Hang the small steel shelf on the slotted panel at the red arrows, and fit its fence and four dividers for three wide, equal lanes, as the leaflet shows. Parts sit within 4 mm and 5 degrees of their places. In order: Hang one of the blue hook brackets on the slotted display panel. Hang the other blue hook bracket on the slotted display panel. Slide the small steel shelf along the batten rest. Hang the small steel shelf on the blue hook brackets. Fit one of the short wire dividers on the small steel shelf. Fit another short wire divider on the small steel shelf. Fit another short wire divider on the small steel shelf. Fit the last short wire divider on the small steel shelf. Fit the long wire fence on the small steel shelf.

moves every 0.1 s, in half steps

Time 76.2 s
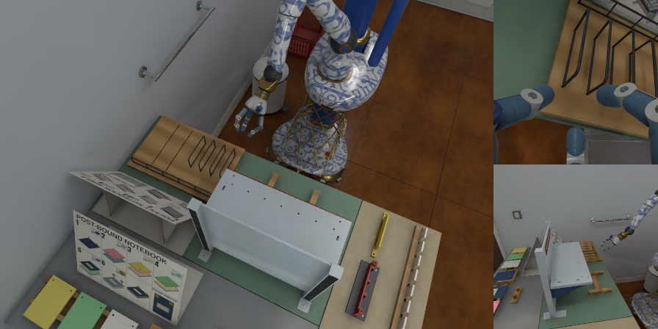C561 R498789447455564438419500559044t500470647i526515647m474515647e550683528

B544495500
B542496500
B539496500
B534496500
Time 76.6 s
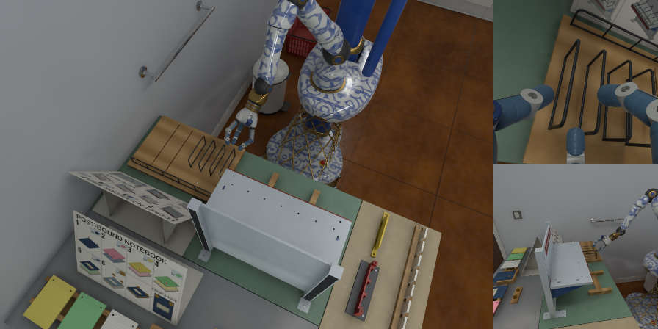C561 R487788430455564438419500559045t500470647i526515646m474515647e540683513

B527497500
B520498500
B513499500
hold
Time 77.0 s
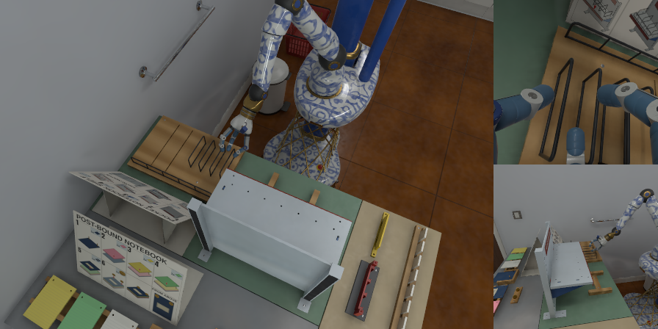C561 R483789424455564438419500559045t500470647i526515646m474515647e536683505

hold
hold
hold
R496518494t500502500i499500500m502499500
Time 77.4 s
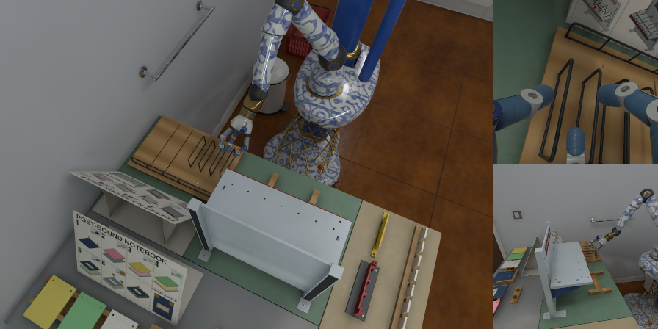C561 R483789424455564438419500559045t500470647i526515646m474515647e535683504

R493538491t500506500i496498500m505497500
R488550488
R488552486502498501500t500506500i496498500m505497500
R491548490t500506500i496498500m505497500
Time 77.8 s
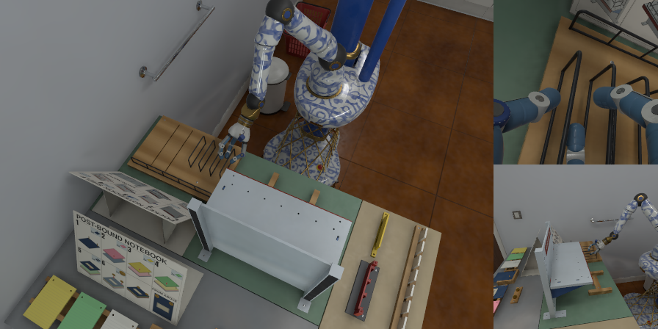C561 R481800421456564438419500558033t500477647i522513647m479512647e528690501

R493538491t500506500i496498500m505497500
R495520496t500506500i496497500m505497500
Rt500506500i496497500m505497500
R500500500t500506500i496497500m505497500
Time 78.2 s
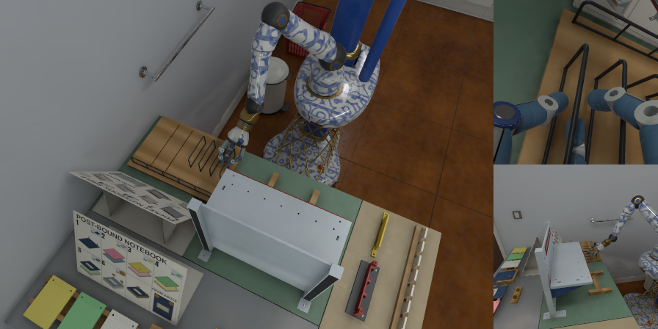C561 R480803420455564438419500558019t500485647i518510647m485509647e525694499

Rt500506500i496498500m506497500
Rt500506500i496498500m506497499
Rt500506500i495498500m506497499
Rt500506500i495498500m505497500
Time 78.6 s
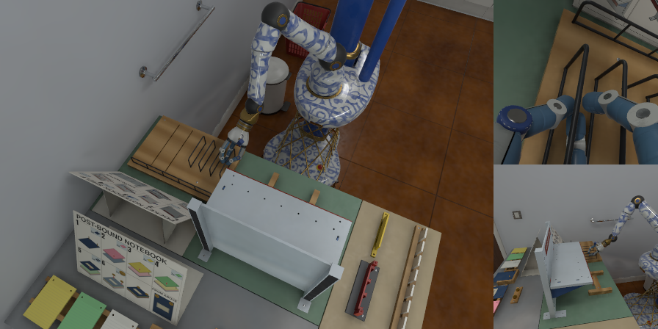C561 R480803420455564438419500558007t500491647i513508647m491505647e525694498

Rt500505500i495497500m504497500
R500496500i495497500m504497500
R500476500i495497500m504497499
R500456500i495497500
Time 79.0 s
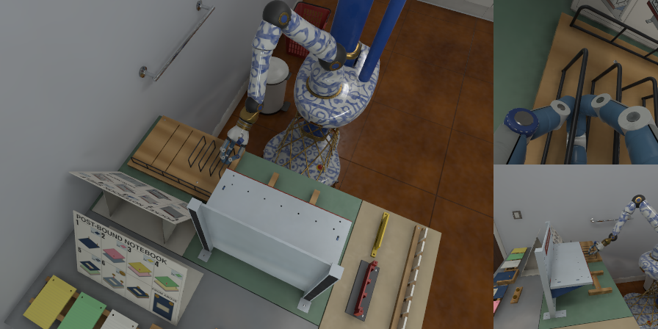C561 R480800420455564438419500558000t500493648i508505648m493505648e526692499

R502448501t500505497i498498498m504497497
R500452500t500508496i494496496m509494495
R500470500t500511494i490494493m513492492
Rt500513493i487492491m515490490
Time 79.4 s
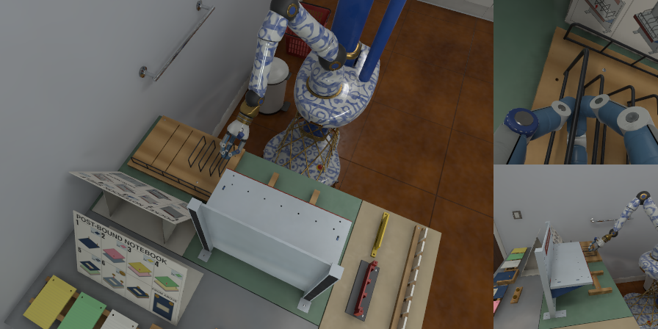C561 R480792420455564438419500558000t500495647i507504646m494504648e532686501

Rt500514493i486492491m516490489
hold
hold
hold
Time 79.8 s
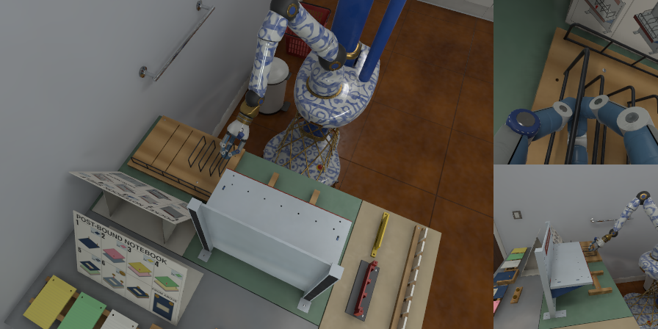C561 R480792420455564438419500558000t500496647i506504646m494505648e532686501

R498500499m516489489
hold
hold
R500498500
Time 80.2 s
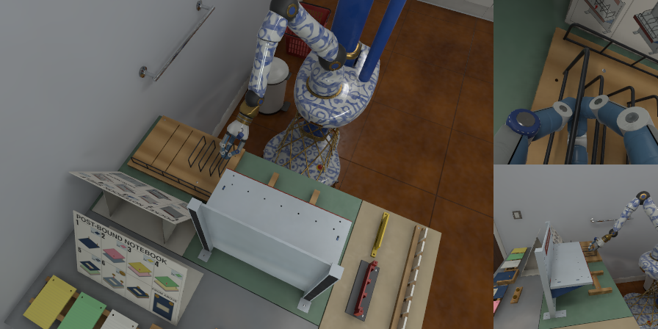C561 R480792420455564438419500558000t500496647i506504646m494505648e531686501

hold
hold
R503496497500498500500
R511492496500496500500
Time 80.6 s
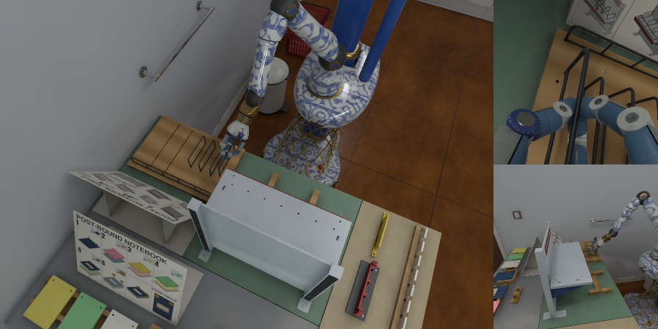C561 R480792419456564437418500557000t500496647i506504646m494505648e532686501

R521482492500492500500
R530470485500488500500
R544456478501484498500
R558448473501480498500
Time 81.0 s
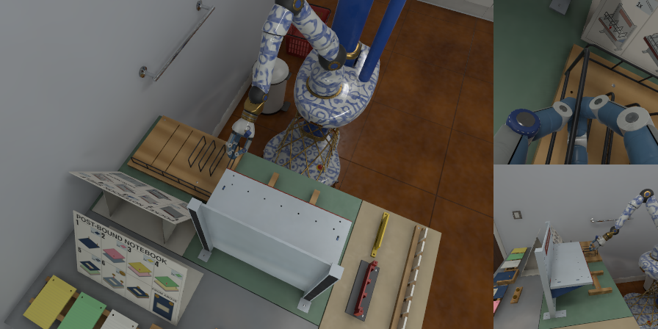C561 R489784416462565434413500549000t500496647i506504646m494505648e536683504

R565440469500476500500
R570436465500474500500
R572432464501474498500
R573432462501474498500
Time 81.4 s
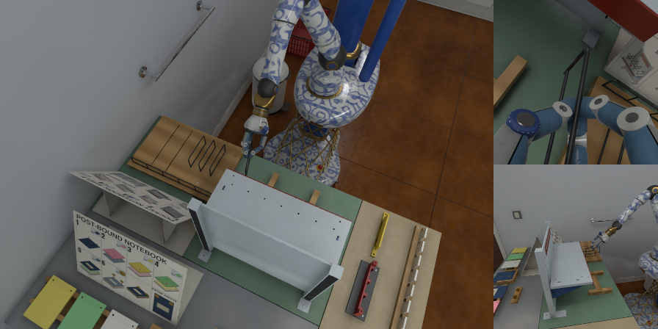C561 R504770408475566429406499533000t500496647i506504646m494505648e543677510

R573432462501474498500
R573430462501476498500
R575430463500478500500
R576430461500480500500
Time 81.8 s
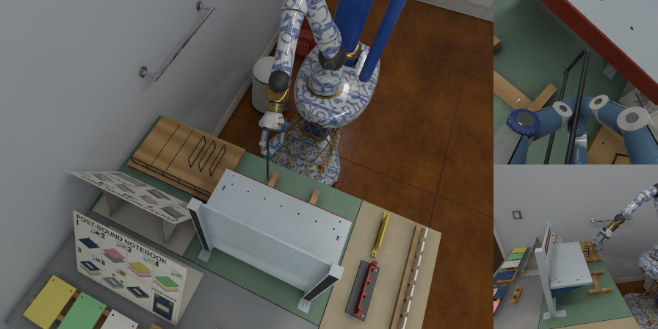C561 R520756401486566427402499517000t500496647i506504646m494505648e548674514

R574432460501484498500
R573434457499488497500
R572438450
R567444442500498500500
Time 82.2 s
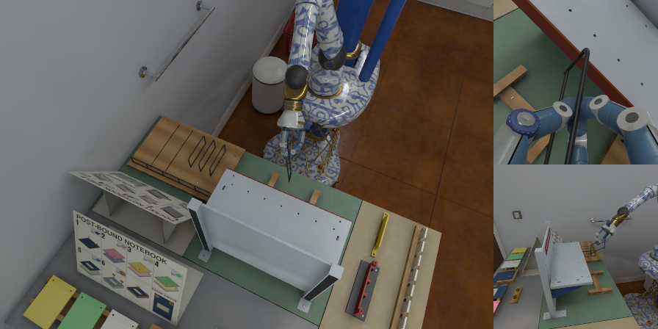C561 R536742391492567426401499511000t500496647i506504646m494505648e556671512

R561458428500504500500e547486442
R552472420500508500500
R539484419500510500500
R532490420498512499500
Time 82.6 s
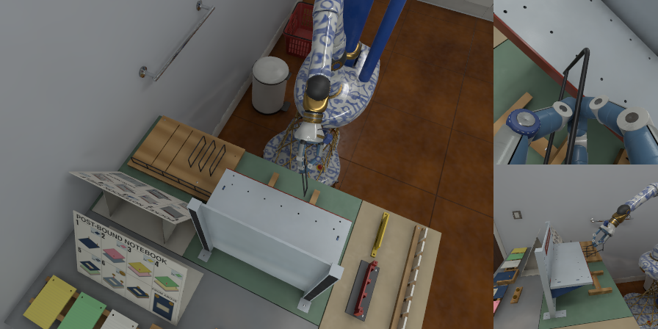C561 R546737376488568427401499515000t500496647i506504646m494505648e565669498

R527496418497514501500
R525502411499518502500e510520415
R527504403499522502500
R525506396499526502500
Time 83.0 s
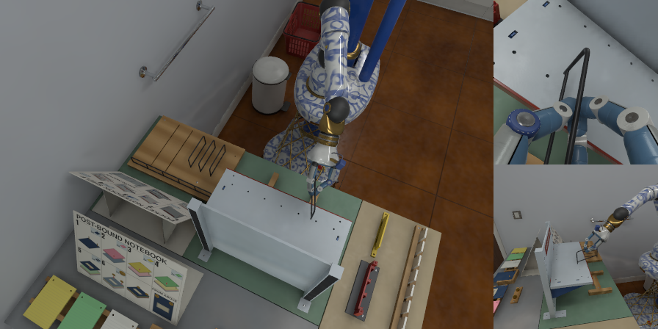C561 R552737354478568430405500530000t500496647i506504646m494505648e568673480

R528506394497526501500
R527506396497526501500
R526506400498526504500
R523506407498524504500
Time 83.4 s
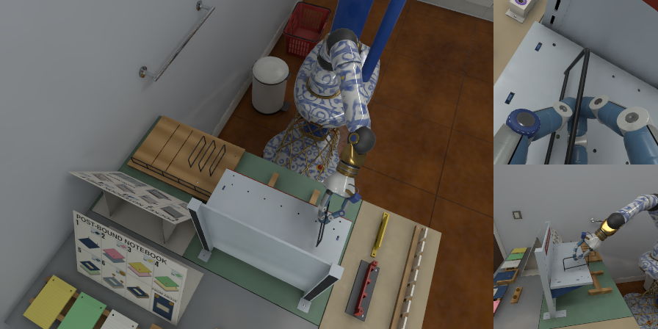C561 R558738332465568436412499547000t500496647i506504646m494505648e573686457

R521506420497520503500
R516506437497516501500
R511506455499514502500
R505504474499510502500
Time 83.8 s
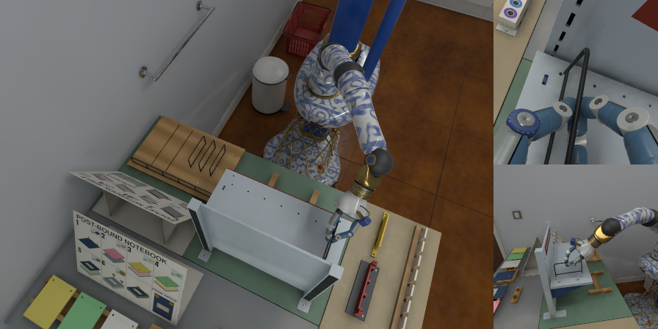C561 R561739321458568440418500557000t500496647i506504646m494505648e581703440

R502502486
R500498496497502501500
hold
R500500500499500502500
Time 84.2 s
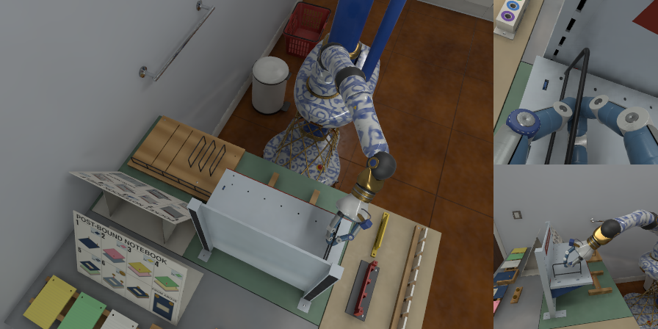C561 R561739320457567440419500558000t500496647i506504646m494505648e582706438

hold
hold
hold
R501502503
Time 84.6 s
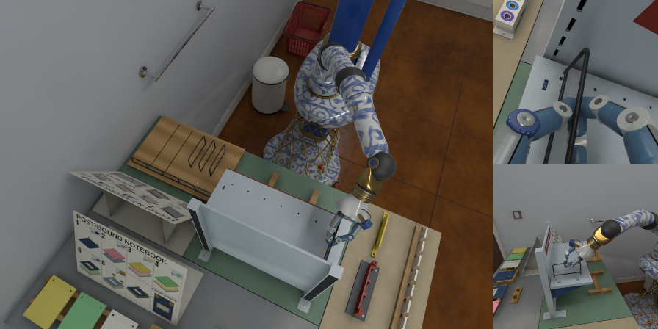C561 R561740320456567440419499558000t500496647i506504646m494505648e582706438

R501506503
R501506503
R501508503
R501506503
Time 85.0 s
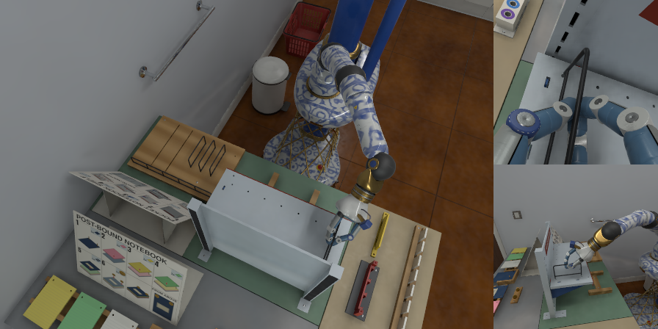C561 R561741320456567440419499558000t500496647i506504646m494505648e582705438

R499504502
R499502502500498500500
hold
hold
